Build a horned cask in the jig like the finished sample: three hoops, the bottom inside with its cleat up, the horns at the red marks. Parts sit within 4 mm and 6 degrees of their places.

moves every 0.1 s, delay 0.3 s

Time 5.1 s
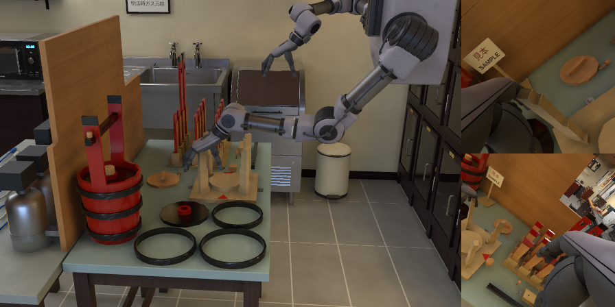C521 R548607723500600500400500507096t515488623i526605624m505606625r484606622l460602603e629541777 L477670642500600500600500493096t515512623i526395624m505394625r484394622l460398603e576620605

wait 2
Rr501490501l500498501
Rr504458494l505476507
Rr505437467l511447495
Rr504448447l512439467
Rr501476456l507460453
Rr500495478l502488465
Rr500499493l499501484
Rr500500495l500501494
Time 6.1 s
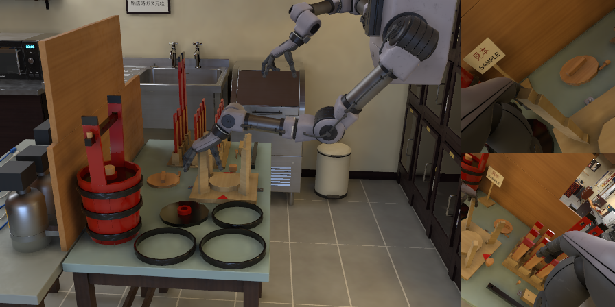C521 R548607723500600500400500507096t515488623i526605624m505606625r489544592l471549599e629541777 L477670642500600500600500493096t515512623i526395624m505394625r484394622l460398603e576620605

R500506492495500500500t500503501i500497501m500496500 L496500493503495503500
R501514480486501500500t500507501i499493501m500493500l500500498 L491501482508487507500
R502520468478503501500t500510501i499490501m500490500 L488501472512481511500
R503522461472504501500t500511501i499490500m500489500 L485499466516478514500
R503519458469506501500t500511500i499490500m500489500 L486495463518478516500
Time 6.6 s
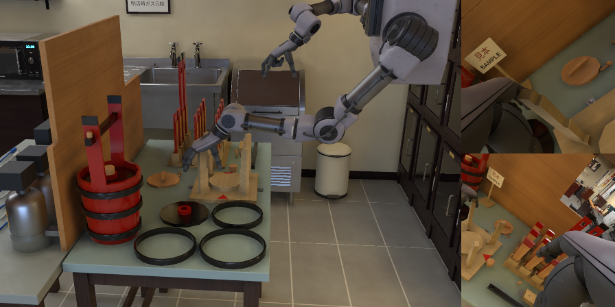C521 R548608722500600497400500507096t515488623i526605625m505606625r489540567l473537560e629544777 L476670641498600502600502496096t515512623i526395624m505394625r484394622l460398603e577620605

R503514459468507501500t500511500i499490500m500489500 L488492462520479517500
R502507463468508502500t500511500i499489500m500489500 L492488463521481518500
R501501468468510502500t500511500i499490500m500489500 L494484464522483519500
R500496473468511502500t500511500i499490500m500489500 L498480465523485520500
R499492478469511502500t500504500i500499500m500498500r500500499 L502478467524488520500
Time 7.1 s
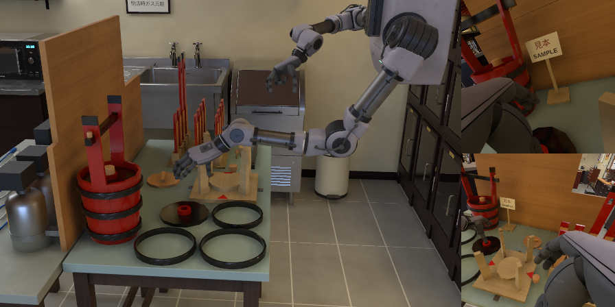C521 R549617699497585448401505515069t515504625i524589626m505589625r489540566l473538560e632561777 L468668623467591525590522538096t515512623i526395624m505394625r484394622l460398603e585628594

R498488484470511503500t501517497i499492499m500492498r500500497l500500498 L507475470525492519500
R498485489470512504500t500499500i500497500m500498500r500501500l500500499 L511471472526495520500
R497482494470512504500t500501500m500497500r500500501l500500501e522529484 L516469476526498520500
R497480499469513505500l500500501e525535480 L520467480528502519500
R498479505470513506500 L525466482528505518500
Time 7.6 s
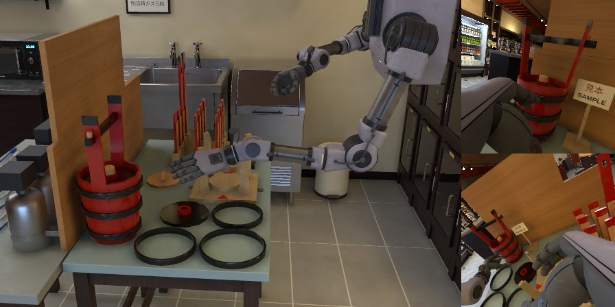C521 R549612684479541411405515529044t515518624i523578626m505577625r489540565l473538559e642580772 L467655606430555546567526570096t515512623i526395624m505394625r484394622l460398603e597634579

R498477510470513507500 L529465486528509517500
R499477514472513507500 L531468492526512514500
R500478516474512508500 L532470494524514512500
R501480518475511507500 L531473497522515509500
R500480524472511506500 L535472501523519508500
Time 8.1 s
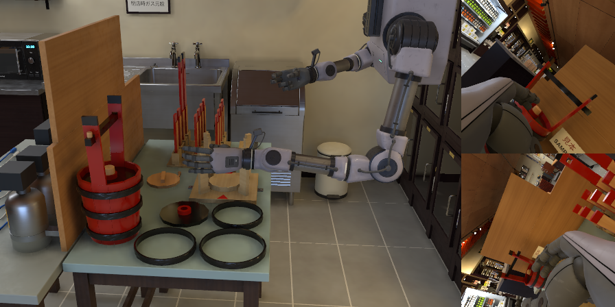C521 R546599685457485411412527539040t515519624i523575626m505574625r489540566l473538560e653595763 L479634596424500564564511576096t515512623i526395624m505394625r484394622l460398603e610636565

R499482529470511504500 L540474502522522506500
R498486533469510501500 L543482506515524505500
R497490538467509499500 L545491511506526504500
R497496539468509499500 L545503513498526501500
R498501540468510499500 L544512514492526499500
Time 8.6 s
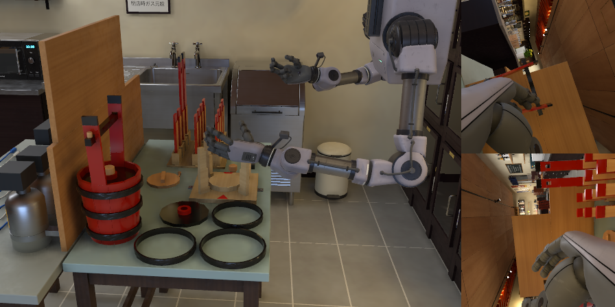C521 R546586698444440442417539540040t515519624i523575626m505574625r489540566l473538559e662606751 L500617595450458576585495553096t515512623i526395624m505394625r484394622l460398603e622633552

R500507540468510498500 L544518513489526496500
R501512541468510498500 L544522511487526492500
R502517540468511499500 L543525507485524489500
R503522539468512499500 L542527503484522486500
R505527536469512498500 L540529499482520484500
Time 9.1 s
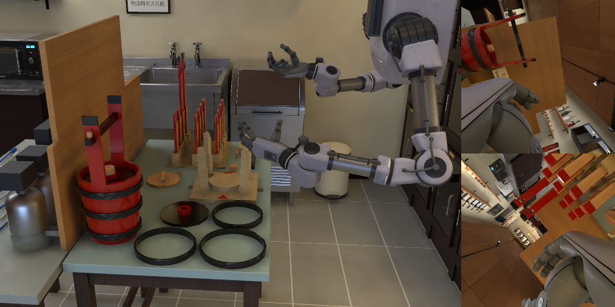C521 R544584722436423497425562523040t515519624i523575626m505574625r489540566l473538559e666611744 L527620603492461592600494506096t515512623i526395624m505394625r484394622l460398603e633627540

R506531534468511498500 L540531496480518482500
R507535529468511498500 L538531491478515481500
R508539526468512498500 L536530487478513481500
R509542520469512498500 L528524486481509484500
R510543515469512497500 L518517488485505488500
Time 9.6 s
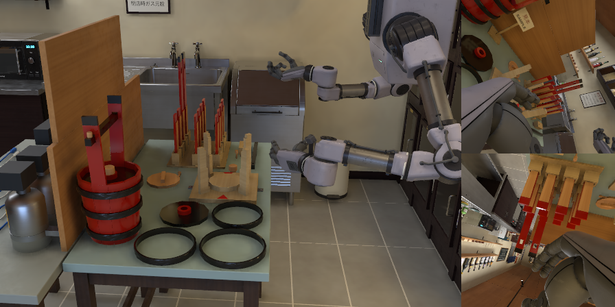C521 R546597745439440552429571498040t515519624i523575626m505574625r489540566l473538559e668617734 L551635605523487596589462474096t515512623i526395624m505394625r484394622l460398603e640619529

R511545509469512497500 L509509493491502494500
R510547503469511496500 L502503498497501499500
R510546497470510496500
R510545492471510496500
R510544485471510496500
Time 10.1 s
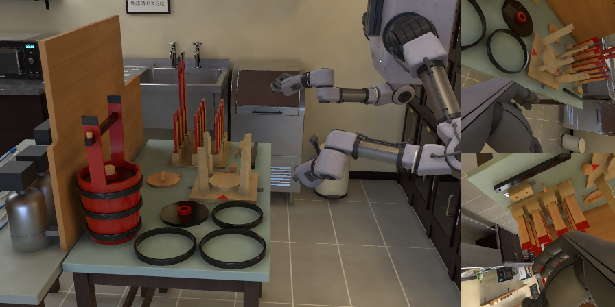C521 R552623756453486587430566473040t515519624i523575626m505574625r489540566l473538559e668623724 L565648599536508593571432479096t515512623i526395624m505394625r484394622l460398603e644613523

R508543480471509495500
R507540475471508495500
R506537471472508495500
R506534466472507494500
R504530462473506494500
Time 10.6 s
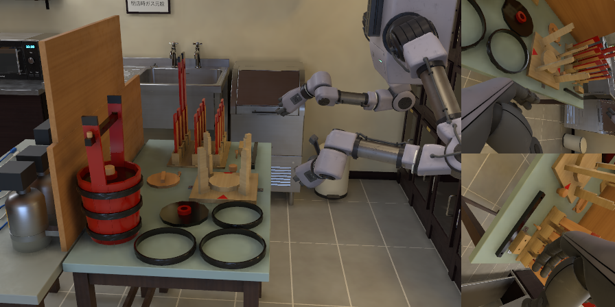C521 R558650750471540587428551453040t515519624i523575626m505574625r489540566l473538559e666627715 L565648599536509593571433478096t515512623i526395624m505394625r484394622l460398603e643613523

R503525459473505495500
R502521456473504495500
R501515455474502495500
R500511453475501495500
R499506453475501494500
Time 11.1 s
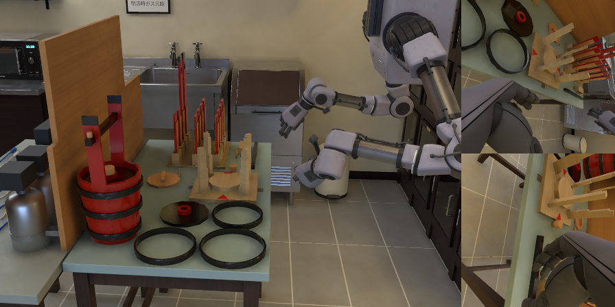C521 R562670729488581558426531441040t515519624i523575626m505574625r489540566l473538559e662631706 L565648599536508593571433478096t515512623i526395624m505394625r484394622l460398603e643614523

R498503455476500495500
R498500462480500496500
R499499471486500497500
R500500485492500498500
R500500496
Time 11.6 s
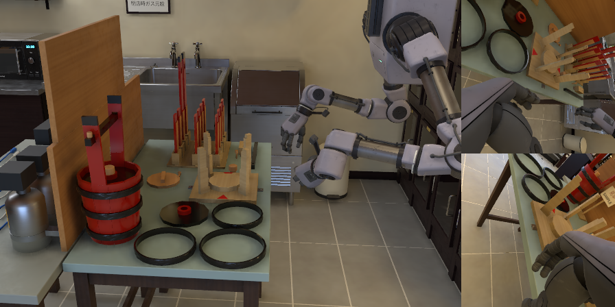C521 R562676702499599515426509433040t515519624i523575626m505574625r489540566l473538559e657634699 L565648599536508593571433478096t515512623i526395624m505394625r484394622l460398603e643614523

hold
hold
R510502500t500502500i500496499m500498500
R521505500t500505500i499494499m500496500
R530510499m500495500
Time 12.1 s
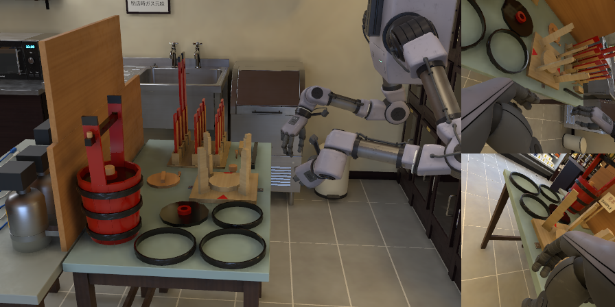C521 R562676694502600502427503432040t515519624i523575626m505574625r489540566l473538559e656634697 L565648600536508593571433478096t515512623i526395624m505394625r484394622l460398603e643613523

R531515498t500504500i500497500m500496500
R526515499t500504499r500500499
R518512500t501514497i500494499m500494498r500500497l500500498
R509507500t500501500i500499500m500499500r500501500l500500501
Rt500506499i500497499m500497499r500500499l500500499
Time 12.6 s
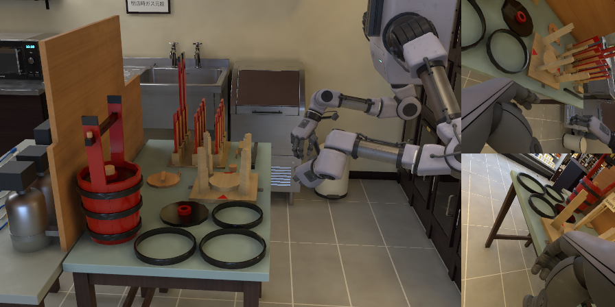C521 R574680693502600501427503432030t515524624i522569625m505570625r489540566l473538559e668630698 L565648599536508593571433478096t515512623i526395624m505394625r484394622l460398603e643613523

Rt499493502i500503501m500502501r500500502l500500501
R500500500
Rm500502501r500500501
Rt500498500 B502503499
B505509497
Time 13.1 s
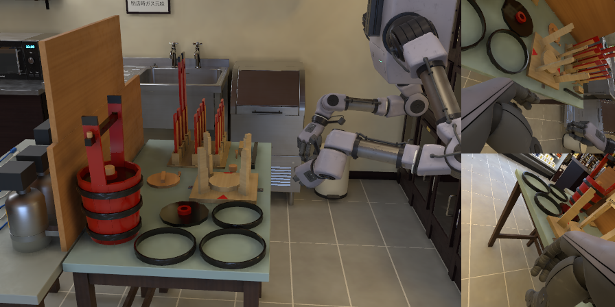C521 R579683693502600502427503432020t516531623i522566624m505566624r489540565l473538559e673627698 L565648599536509593571433478096t515512623i526395624m505394625r484394622l460398603e643613523

B508516496
B511522494
R500500499 B515528492
B519535490
B521540489
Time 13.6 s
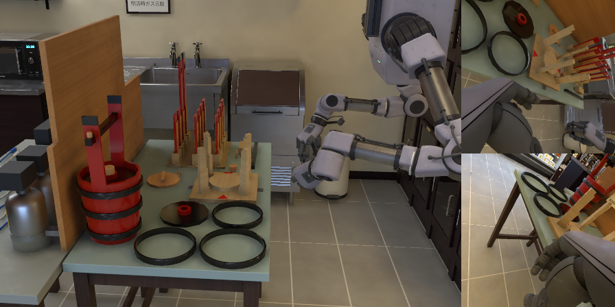C521 R577683690502600501426503433027t515526624i522568625m505568625r489540566l473538559e671627694 L562648597537508593571433478096t515512623i526395624m505394625r484394622l460398603e640614520

B524544487
B526549486
B528552485
B530555484
B532558483
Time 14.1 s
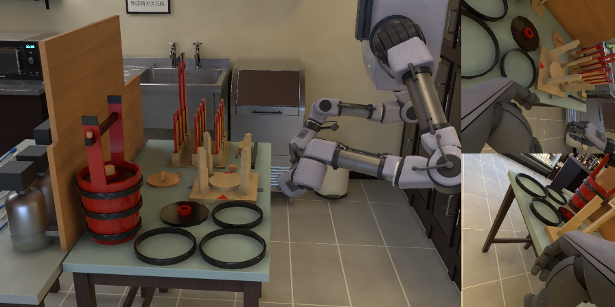C521 R568683674502600501424503436027t515526624i522568625m505568625r489540566l473538559e661627674 L549648581541508591570433475096t515512623i526395624m505394625r484394622l460398603e624614501

B532560483
B533561483
B534561483
B533561482
B533562482
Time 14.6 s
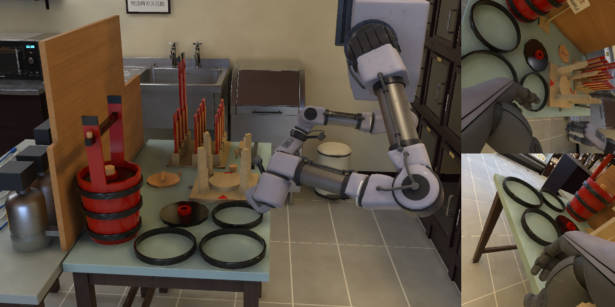C521 R550683648502600501420503441027t515526624i522568625m505568625r489540566l473538559e644627643 L526648557546508588568433471096t515512623i526395624m505394625r484394622l460398603e596614473

B533561483
B532558483
B530554484
B528552485
B526549486
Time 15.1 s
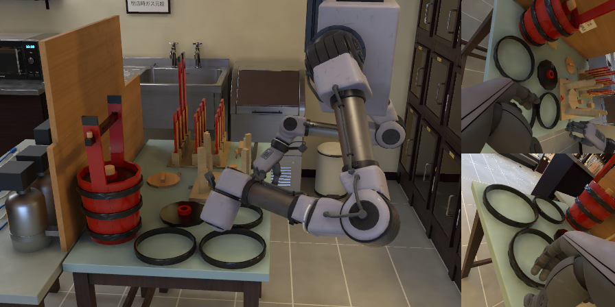C521 R530683622502600501416502446027t515526624i522568625m505568625r489540566l473538559e623627610 L500648532552508585566433466096t515512623i526395624m505394625r484394622l460398603e563614443

B523544488
B521539489
B518534490
B515528492
B512522494
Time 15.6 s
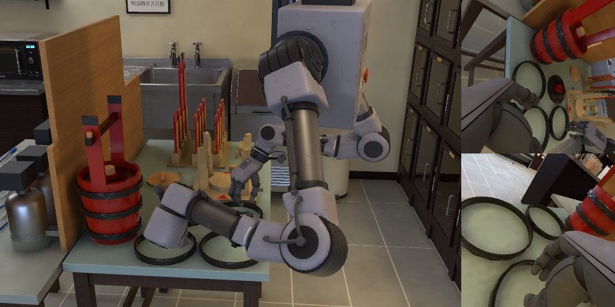C521 R512683601502600501413503451027t515526624i522568625m505568625r489540566l473538559e604627584 L477648513557508582564433463096t515512623i526395624m505394625r484394622l460398603e536613421

B509515496
B505509497
hold
hold
hold
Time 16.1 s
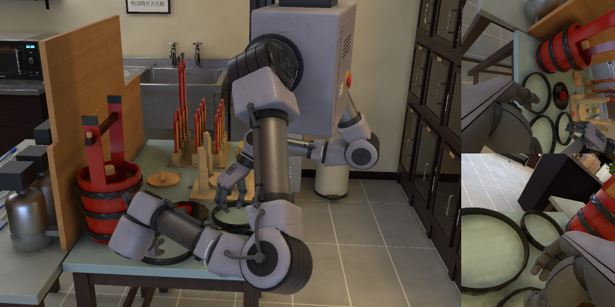C521 R502683591502600501412503453027t515526624i522568625m505568625r489540566l473538559e594627572 L464648504559509580563433461096t515512623i526395624m505394625r484394622l460398603e521613411

hold
hold
hold
R492502506
R482504513
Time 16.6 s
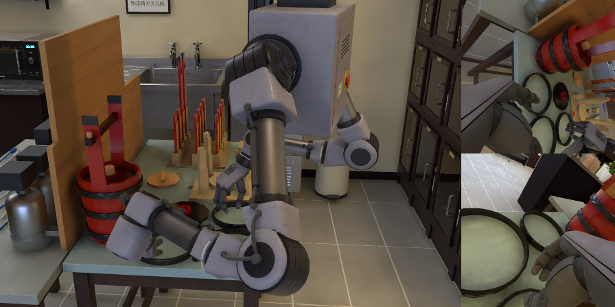C521 R502683591503600501411503454027t515526624i522568625m505568625r489540566l473538559e594627571 L464648504559508580563433461096t515512623i526395624m505394625r484394622l460398603e520613410

R475509518
R474514519
R479515516
R484512511
R492507506
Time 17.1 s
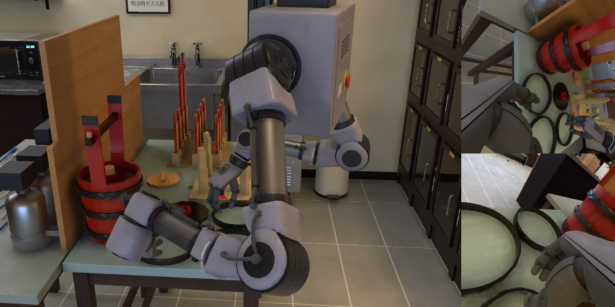C521 R495685596503600501412503453027t515526624i522568625m505568625r489540566l473538559e587630576 L464648504559508580563433461096t515512623i526395624m505394625r484394622l460398603e520613410

hold
hold
hold
R500509500t500502500i500498500m500499500
R501517501t500505500i500495500m500495500
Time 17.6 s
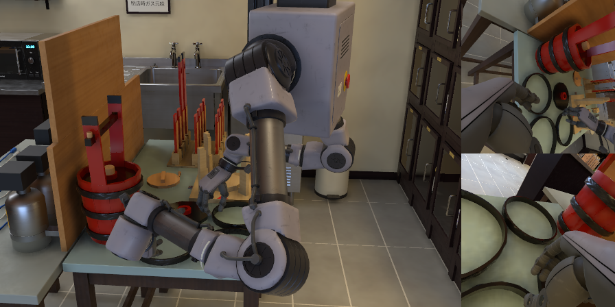C521 R488691601503600501411503454027t515526624i522568625m505568625r489540566l473538559e580633581 L464648504559508580563433461096t515512623i526395624m505394625r484394622l460398603e520613410

R501518501
R501516500t500504500i500495500m500495500
R500510500t500504500i500495500m500495500
R500503500i500495500m500495500
Rt500504500i499495500m500495500
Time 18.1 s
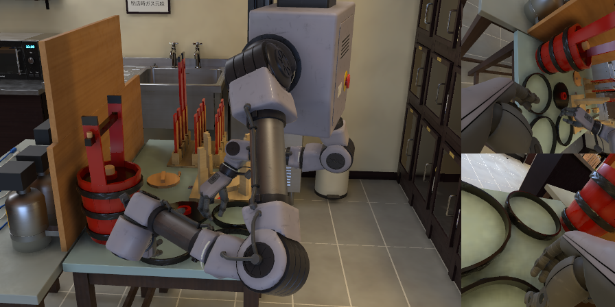C521 R488696601503600501411503454020t515529624i522564625m505564625r489540566l473538559e579634581 L464648504559508580563433461096t515512623i526395624m505394625r484394622l460398603e520613410

Rt500504500i499494500m500495500
Rt500504500i499494500m500495500
Rt500504500i499494500m500495500
Ri500498500m500495500
Rt501514495i499492497m500494497r500500499l500500499
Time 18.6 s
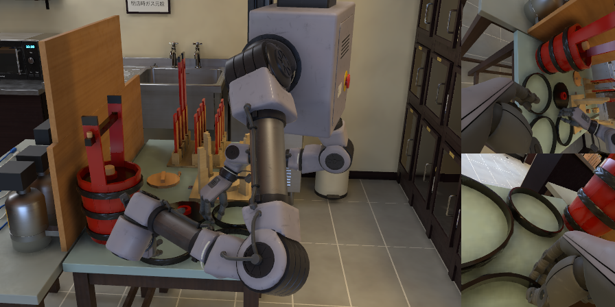C521 R488699601503600501411503454007t515535624i521557626m505557625r489540566l473538559e578634580 L464648504559508580563433461096t515512623i526395624m505394625r484394622l460398603e520613410

Rt504529486i499485492m500488492r500500497l500500497
Rt506539478i498480489m500483488
Rt506537479m500484489r500500497
Ri498478490m500483490r500500497l500500498
R500492500500499500500l500500498
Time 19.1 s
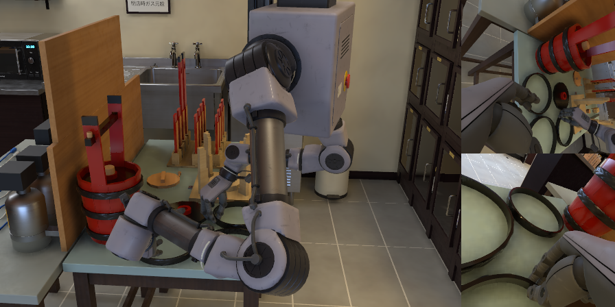C521 R488699601503600501411503454000t515538624i521553626m505553625r489540565l473538558e578634580 L464648504559508580563433461096t515512623i526395624m505394625r484394622l460398603e520613410

R500477500500497500500i498478489r500500497l500500498
R500464501500493501500i498477489r500501497l500500498
R500454502500486501500
R500451503499480501500r500501497l500501498
R500448504498478501500
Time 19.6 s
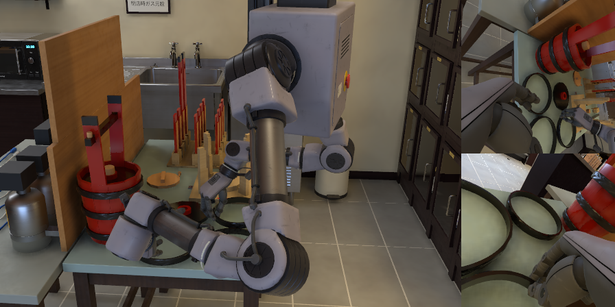C521 R488694601502600501412502452000t515539623i521554626m505553625r489540561l473538555e579633581 L464648504559508580563433461096t515512623i526395624m505394625r484394622l460398603e520613410

R501449505498478501500
R501450507498478501500i498477488r500501499l500501499
R501450510497478500500
R501450513497478500500
R502452516497479500500r500501500l500501499
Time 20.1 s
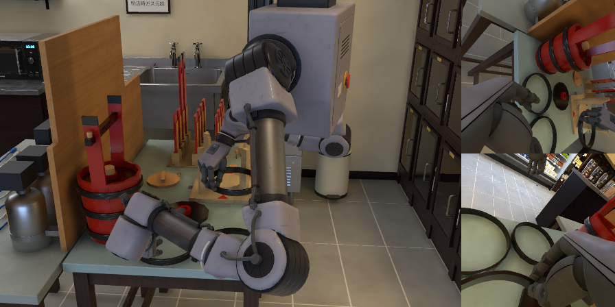C521 R489668602499600500434500425000t515539623i521554626m505553625r488541557l473539552e580628603 L464648504559508580563433461096t515512623i526395624m505394625r484394622l460398603e520613410

R503453520497478500500
R503457527498479500500
R504463534498480500500
R505473541498484500500
R506486547498492500500
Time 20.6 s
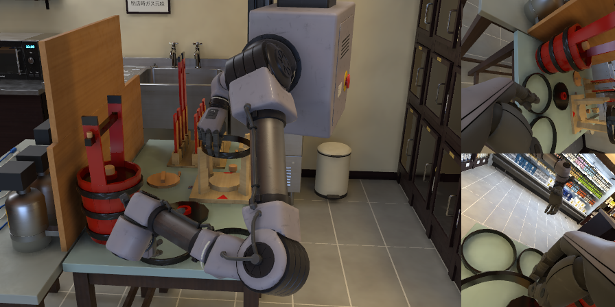C521 R490641610499600496470496405000t515539623i521553626m505552625r488543556l472540551e574606639 L464648504559508580563433461096t515512623i526395624m505394625r484394622l460398603e520613410

R507502548499498499500
R507514546
R506520538
R504522528
R502518517
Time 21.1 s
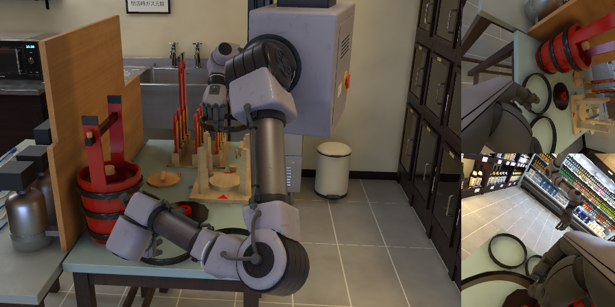C521 R492630632500600493492493401000t515539623i521553626m505552625r488543556l472540551e571585653 L464648504559508580563433461096t515512623i526395624m505394625r484394622l460398603e520613410

R501509507
hold
hold
hold
R499515499500499500500
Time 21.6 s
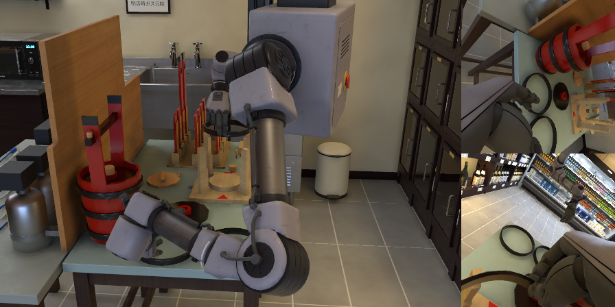C521 R494639645500600493492493401000t515539623i521553626m505552625r488543556l472540551e569590651 L464648504559509580563433461096t515512623i526395624m505394625r484394622l460398603e520613410

R499530500499498499500
R499538498498498499500
R498539500499498499500
R499540500499497498500
R499537499499497498500
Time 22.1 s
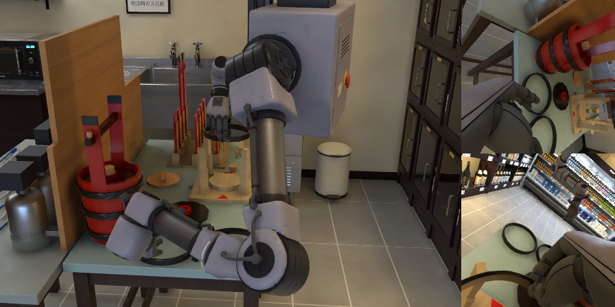C521 R494646646501600492493493400000t515539623i521553626m505552625r488543556l472540551e567597647 L464648504559508580563433461096t515512623i526395624m505394625r484394622l460398603e520614410

R499530499499498499500
R500521500
R500512502
R500505504
R500504503503500500500
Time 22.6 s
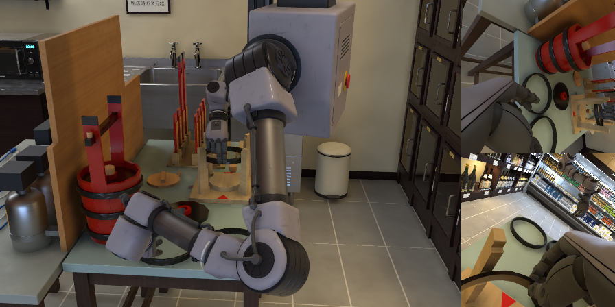C521 R494666645504599489498489401000t515539623i521553626m505552625r488543556l472540551e558613636 L464648504559509580563433461096t515512623i526395624m505394625r484394622l460398603e520614410

R500506500506500500500
R500508498507500499500
R500509499505500499500
R500515499503500500500
R500523499
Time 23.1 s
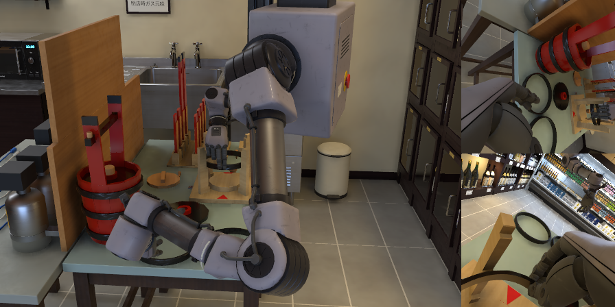C521 R494671646503600493498493400000t515539623i521554626m505553625r488543556l472540551e557616633 L464648504559509580563433461096t515512623i526395624m505394625r484394622l460398603e520613410

R500529499
R499530499t506535481i498476488m500483490
R500525499
R500517500
R500508501
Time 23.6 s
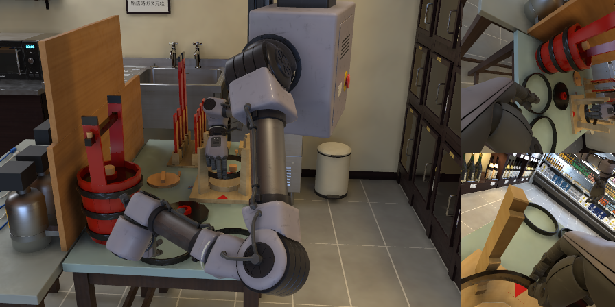C521 R494681646504600498498498400000t515539623i521554626m505553625r488543556l472540551e554621628 L464648504559508580563433461096t515512623i526395624m505394625r484394622l460398603e520613410

R500502500
hold
hold
Rt503519493i499487495m500491496
R500499500t499500500i500499500m500499500
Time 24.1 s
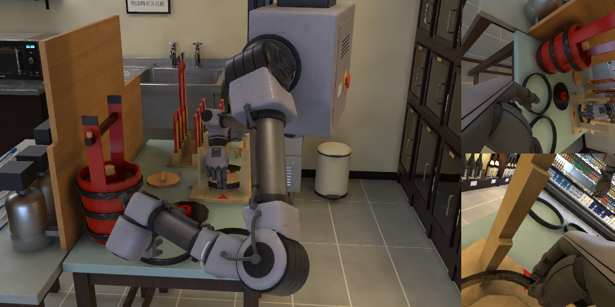C521 R494689645504600498498498400000t515539623i521554626m505553625r488543556l472540551e550623624 L464648504559508580563433461096t515512623i526395624m505394625r484394622l460398603e520613410

R500498500t500499500i500501500m500501500
hold
R500499500t500501499i500501499m500501499
R500496500t500500499i500501499m500501499
R500485500t500497499i501505499m500506499
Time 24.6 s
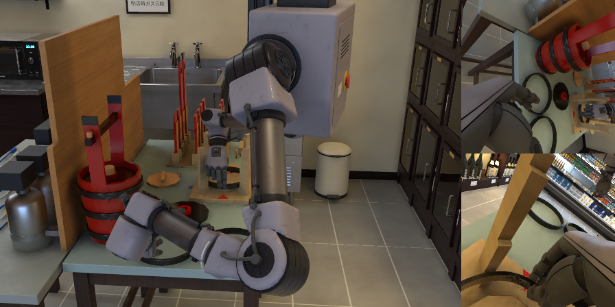C521 R494689645504600498498498400003t515536624i521555626m505554625r488543556l472540551e551623625 L464648504559508580563433461096t515512623i526395624m505394625r484394622l460398603e520613410

R500474501500502500500t500492500i501511499m500510500r500498504l500499504
R499462502500508502500t500488500i501512500m500512501r500497506
R498454503500515503500t500488501i501511500m500511501r500497507l500499504
R495450505500519504500t500490501i501509501m500510501r500499506l500499504
R490449507500520504500t500495500l500499504
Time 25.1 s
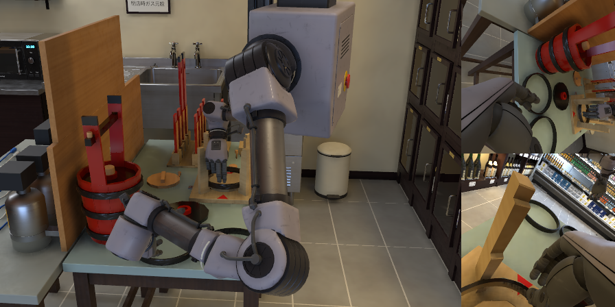C521 R493680645503600498495499400015t515532623i522562625m505562624r488542558l472539553e554621627 L464648504559508580563433461096t515512623i526395624m505394625r484394622l460398603e520613410

R482452511500520504500t500498500i500503500
R474457516501520504500r500500501l500499502
R466470521501520504500
R459482525502521505500
R455496528503521504500
